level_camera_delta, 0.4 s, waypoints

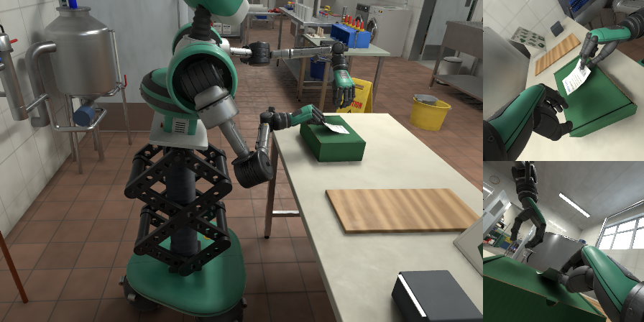R 331 509 1234, 86 49 11, 50 -86 -6, 0, tips 16 44 123, 17 53 125, 6 45 62, -10 43 56, -22 42 50. L 414 480 1365, -1 100 0, -19 0 98, 26, tips 15 -26 124, 21 -67 125, 4 -68 125, -12 -68 121, -27 -70 109. Base. Camera 1402, 2 49 87, 100 -3 0

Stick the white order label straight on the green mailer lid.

R500500500504500501500t504516493i503478489m500499501r500500500l501499501 L504512427500500500496t500498500i500502500m500501500r500501500l500501500 B500500500
